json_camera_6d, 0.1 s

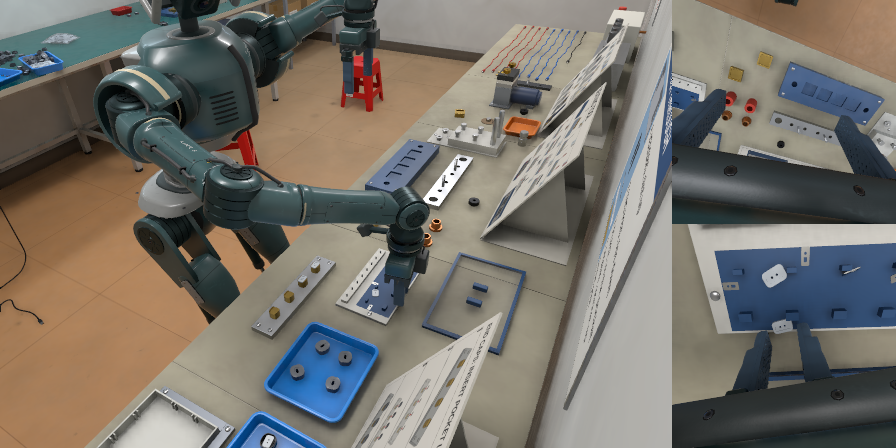R 131 140 964, 3 80 60, 33 -57 75, 27. L 53 -337 1113, 3 80 60, 39 -56 73, 110. Base. Camera 725, -3 -80 -60
{"right": {"position": [0.131, 0.140, 0.964], "rotation": [-0.942, -0.179, 0.284, 0.335, -0.570, 0.750], "gripper": 0.027}, "left": {"position": [0.053, -0.337, 1.113], "rotation": [-0.919, -0.212, 0.333, 0.394, -0.563, 0.727], "gripper": 0.110}, "base": [0.000, 0.000, 0.000]}

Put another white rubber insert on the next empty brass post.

{"right": {"position": [0.132, 0.146, 0.968], "rotation": [-0.942, -0.176, 0.286, 0.334, -0.574, 0.747], "gripper": 0.027}, "left": {"position": [0.053, -0.337, 1.113], "rotation": [-0.919, -0.213, 0.333, 0.394, -0.563, 0.727], "gripper": 0.110}, "base": [0.000, 0.000, 0.000]}
